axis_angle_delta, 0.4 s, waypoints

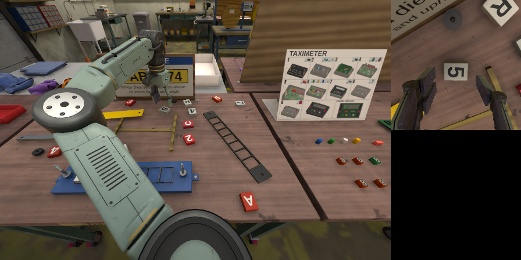R 796 155 61, 0 1 -100, -46 -89 0, 64. Base. Head 0 45. Camera 237 0 421, 71 0 -71, 0 -100 0

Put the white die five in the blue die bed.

position: 0.0 0.1 -3.0; rotation: 0.06 -0.07 -1.00 0.3
base: 0.0 0.0 0.0
